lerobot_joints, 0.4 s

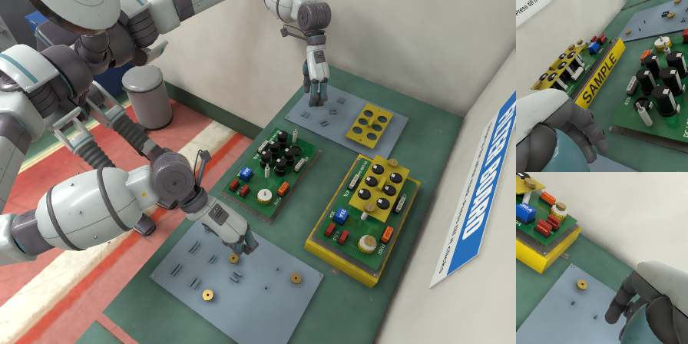R joints 131 55 -85 111 64 -77 59, 793 -214 935, 0 0 -100, 100 -1 0, 34, tips 23 21 139, 23 96 140, 9 54 92. L joints 144 78 -100 108 103 -59 -13, 705 393 928, 0 -1 -100, -76 65 0, 50, tips 22 -23 153, 33 -93 154, 9 -93 154. Torso joints 267. Base. Camera 1031 -477 1721, -31 50 -81, 84 54 2
{"right_j1.pos": 131.3, "right_j2.pos": 54.6, "right_j3.pos": -85.4, "right_j4.pos": 111.0, "right_j5.pos": 64.0, "right_j6.pos": -76.7, "right_j7.pos": 59.0, "right_grip.pos": 29, "right_thumb_x.pos": 23.2, "right_thumb_y.pos": 20.7, "right_thumb_z.pos": 139.2, "right_index_x.pos": 23.4, "right_index_y.pos": 96.0, "right_index_z.pos": 140.5, "right_middle_x.pos": 8.7, "right_middle_y.pos": 54.4, "right_middle_z.pos": 92.5, "left_j1.pos": 143.8, "left_j2.pos": 78.0, "left_j3.pos": -100.3, "left_j4.pos": 107.7, "left_j5.pos": 103.4, "left_j6.pos": -58.6, "left_j7.pos": -12.7, "left_grip.pos": 42, "left_thumb_x.pos": 21.5, "left_thumb_y.pos": -22.8, "left_thumb_z.pos": 152.6, "left_index_x.pos": 33.5, "left_index_y.pos": -93.4, "left_index_z.pos": 154.4, "left_middle_x.pos": 9.3, "left_middle_y.pos": -93.3, "left_middle_z.pos": 154.1, "t1.pos": 267.3, "forward.pos": 0.0, "left.pos": 0.0, "turn_left.pos": 0.0}

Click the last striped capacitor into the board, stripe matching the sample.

{"right_j1.pos": 131.3, "right_j2.pos": 54.6, "right_j3.pos": -85.4, "right_j4.pos": 111.0, "right_j5.pos": 64.0, "right_j6.pos": -76.7, "right_j7.pos": 58.9, "right_grip.pos": 29, "right_thumb_x.pos": 23.0, "right_thumb_y.pos": 19.7, "right_thumb_z.pos": 139.0, "right_index_x.pos": 23.3, "right_index_y.pos": 95.9, "right_index_z.pos": 140.5, "right_middle_x.pos": 8.7, "right_middle_y.pos": 54.4, "right_middle_z.pos": 92.6, "left_j1.pos": 140.9, "left_j2.pos": 82.9, "left_j3.pos": -97.9, "left_j4.pos": 103.1, "left_j5.pos": 106.7, "left_j6.pos": -61.3, "left_j7.pos": -22.6, "left_grip.pos": 42, "left_thumb_x.pos": 21.6, "left_thumb_y.pos": -22.7, "left_thumb_z.pos": 152.6, "left_index_x.pos": 33.4, "left_index_y.pos": -93.5, "left_index_z.pos": 154.4, "left_middle_x.pos": 9.3, "left_middle_y.pos": -93.2, "left_middle_z.pos": 154.3, "t1.pos": 267.3, "forward.pos": 0.0, "left.pos": 0.2, "turn_left.pos": 0.0}
